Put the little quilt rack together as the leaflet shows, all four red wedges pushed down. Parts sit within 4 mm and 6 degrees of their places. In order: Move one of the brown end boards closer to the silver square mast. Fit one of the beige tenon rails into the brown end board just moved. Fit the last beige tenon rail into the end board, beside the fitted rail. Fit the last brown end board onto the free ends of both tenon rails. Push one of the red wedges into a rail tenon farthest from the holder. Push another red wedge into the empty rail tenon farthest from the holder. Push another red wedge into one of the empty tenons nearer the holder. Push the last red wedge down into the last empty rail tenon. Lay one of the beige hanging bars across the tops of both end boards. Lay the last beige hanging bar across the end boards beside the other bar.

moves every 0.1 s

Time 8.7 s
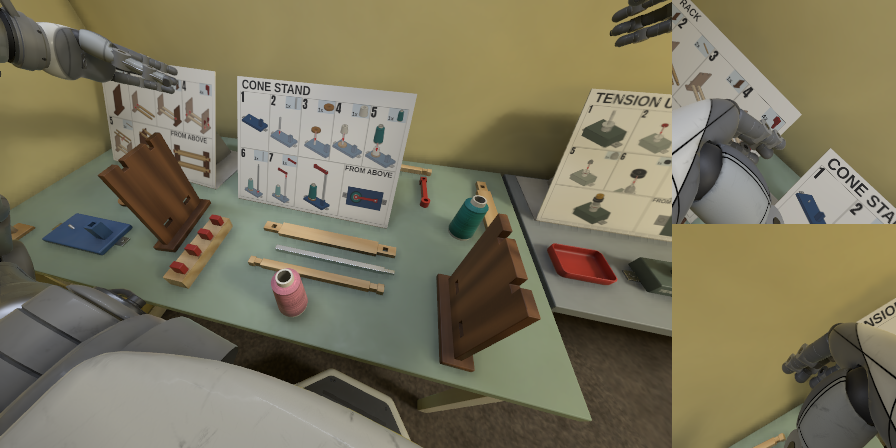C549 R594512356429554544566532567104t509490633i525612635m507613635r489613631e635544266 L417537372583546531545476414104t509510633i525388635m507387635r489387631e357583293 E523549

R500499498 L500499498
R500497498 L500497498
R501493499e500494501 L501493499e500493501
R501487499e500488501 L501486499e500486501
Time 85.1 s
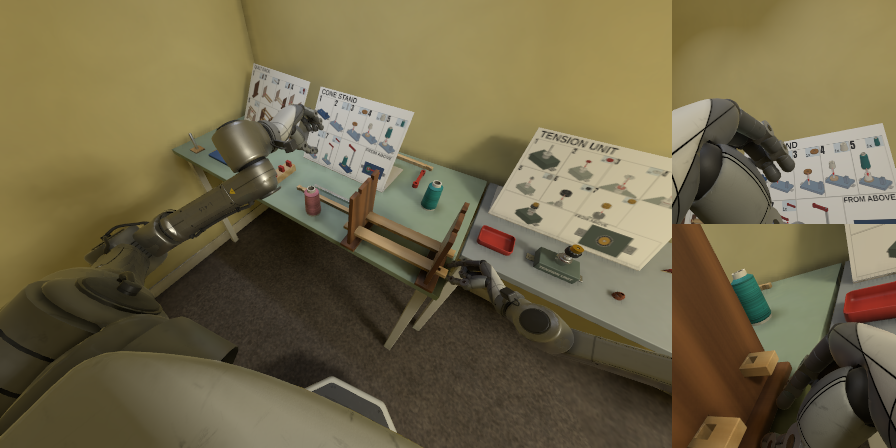C549 R577651336431557545555500584013t515530634i516571635m507547580r489543572e643576238 L481580394550573547491558419045t514480634i525419635m507419635r489418632e385605318 E523549

R505489495
R511479492
R515473490498498500500
R516473489497496501500
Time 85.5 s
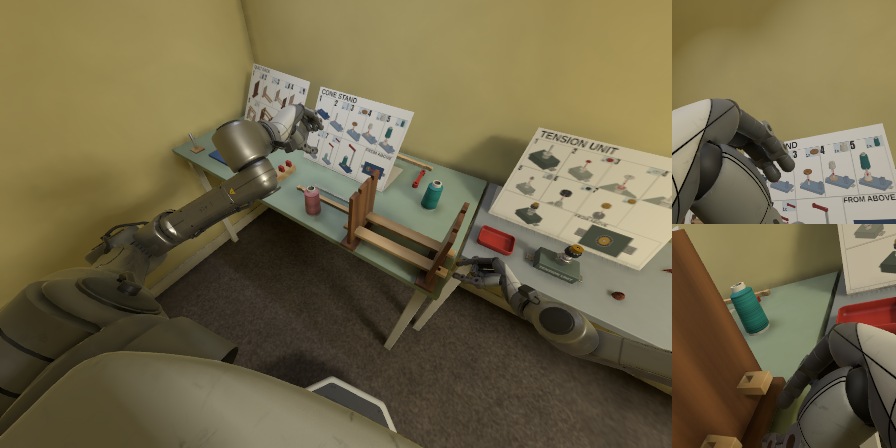C549 R582643333431558543553502584013t515530634i516571635m507547580r489543572e645570233 L481580394550573547491558419045t514480634i525419635m507419635r489418632e385605318 E523549

R518474489496495502500
R520475490495495502500
R521476490494495502500
R523477490494496501500
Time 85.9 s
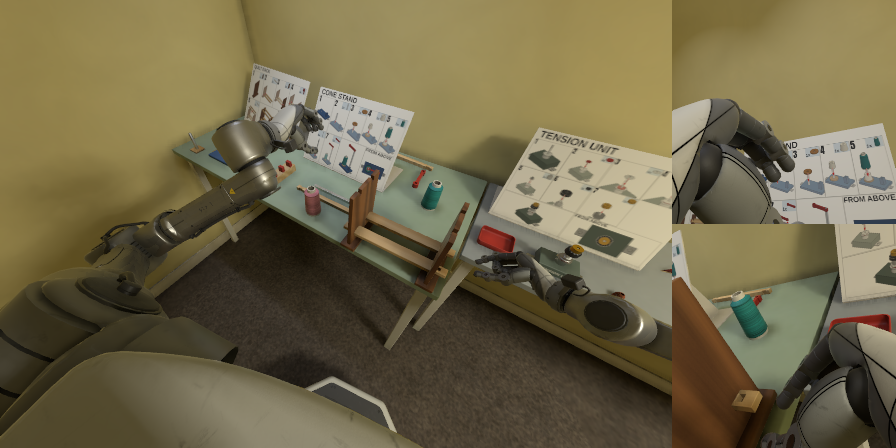C549 R590633328426559534548510587013t515530634i516571635m507547580r489543572e648565220 L481580394550573547491558419045t514480634i525419635m507419635r489418632e385605318 E523549

R525478490494496501500
R522475494494496501500
R519473499493497501500
R514471504493499500500e504472507
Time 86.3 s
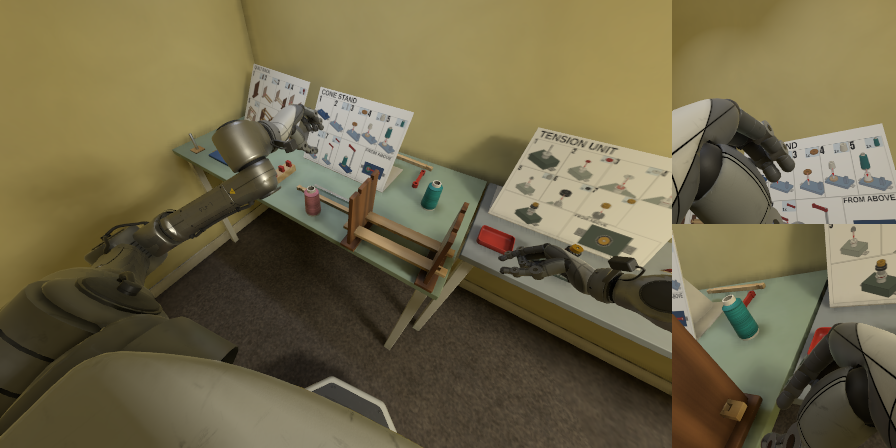C549 R598625326425561525544518588013t515530634i516571635m507547580r489543572e647567211 L481580395550573547491558419045t514480634i525419635m507419635r489418632e385605319 E523549

R506470509494502498500e504465515
R497469512495505496500
R489470513496508496500
R484472513498509495500
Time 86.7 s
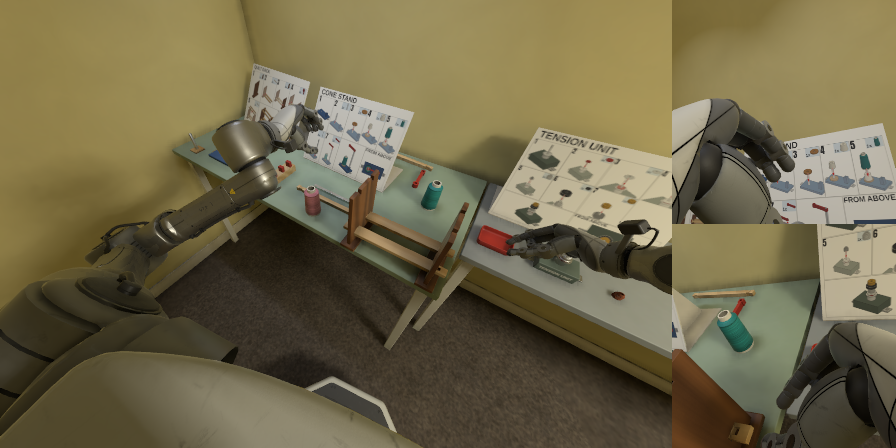C549 R598612331429566526552522583013t515530634i516571635m507547580r489543572e649551218 L481580394550573547491558419045t514480634i525419635m507419635r489418632e385605318 E523549

R481473511499511495500
R479474510500512495500
R479474508501514494500
R478473506501516494500
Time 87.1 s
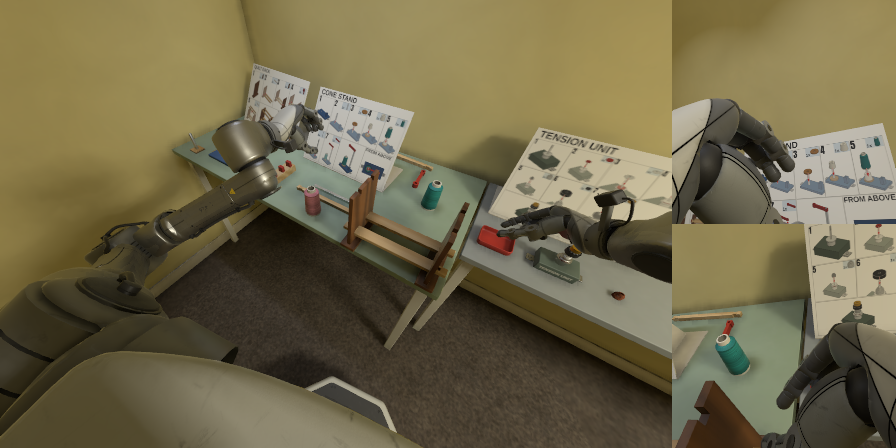C549 R590601336441571539567517572013t515530634i516571635m507547580r489543572e648541226 L481580394550573547491558419045t514480634i525419635m507419635r489418632e385605318 E523549

R479473504502517494500
R479473502503518493500
R481475499504519493500
R483478497504519494500
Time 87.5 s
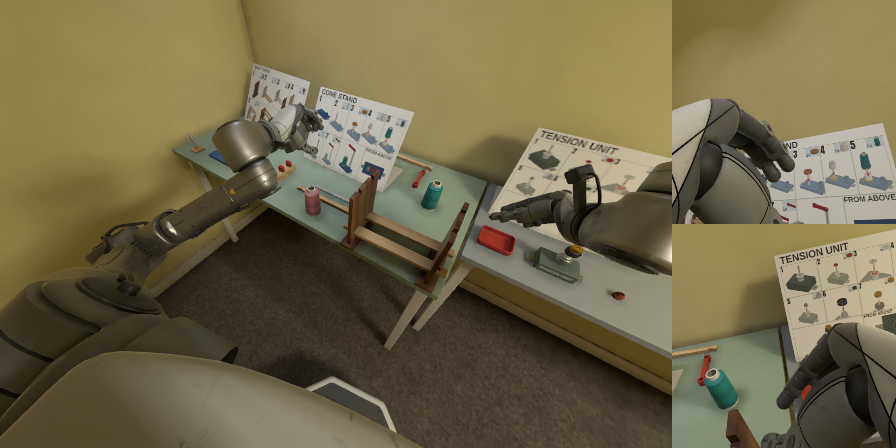C549 R583590337460573556585507552013t515530634i516571635m507547580r489543572e646540237 L481580394550573547491558419045t514480634i525419635m507419635r489418632e385605318 E523549

R487483496504518495500
R491487495504517495500
R495492496502511497500
hold
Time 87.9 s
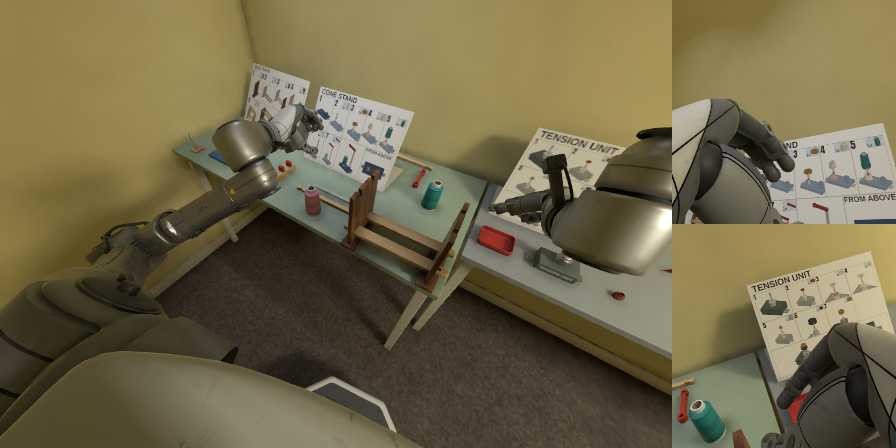C549 R581585337475571566594500535013t515530634i516571635m507547580r489543572e642539251 L481580394550573547491558419045t514480634i525419635m507419635r489418632e386605318 E523549

hold
hold
R500500498500500500500
R499500499
B501501503
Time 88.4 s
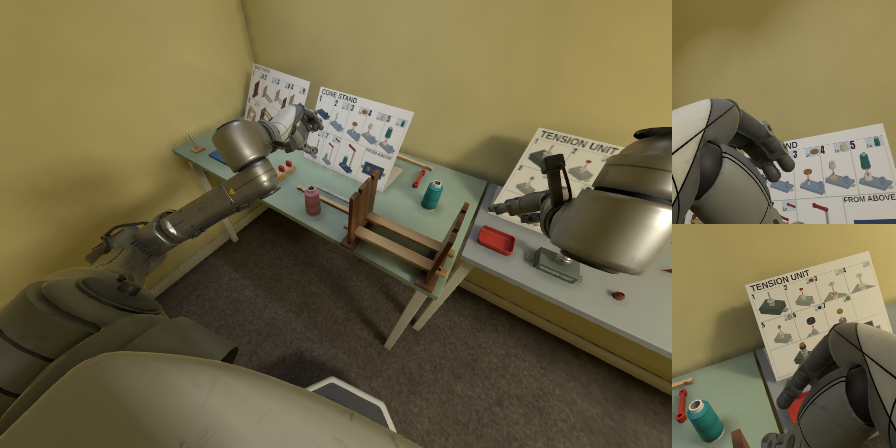C549 R581585337476572565594500535013t515530634i516571635m507547580r489543572e641540251 L481580394550573547491558419045t514480634i525419635m507419635r489418632e385605318 E523549

B504506513
B508513527
B511520541
B515525553
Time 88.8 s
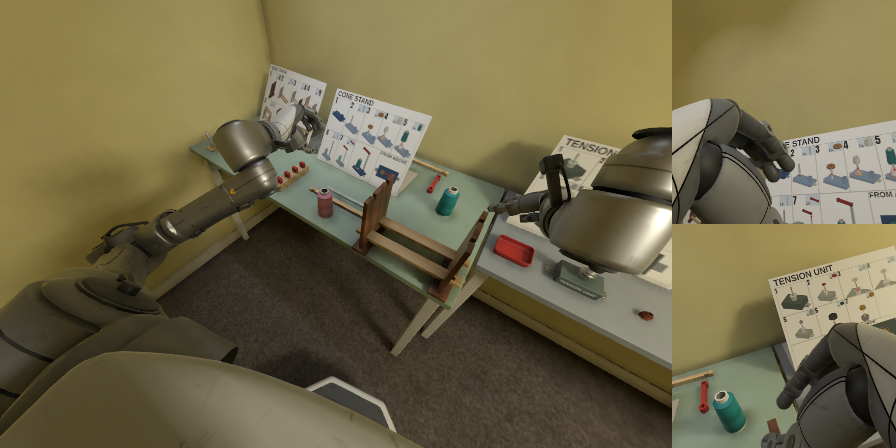C549 R580586337475571566594501535013t515530634i516571635m507547580r489543572e639540256 L481579395549573547491558419045t514480634i525419635m507419635r489418632e382605318 E523549

B517530563
B519534570
B520536575
B520536576
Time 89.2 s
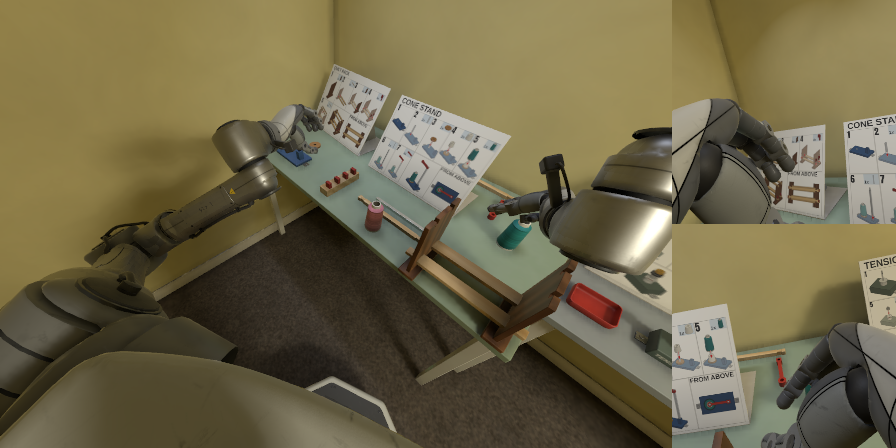C549 R580586337475572565594500535013t515530634i516571635m507547580r489543572e641540251 L481580394550573547491558419045t514480634i525419635m507419635r489418632e385605318 E523549

B520536575
B519534570
B517530563
B514525553
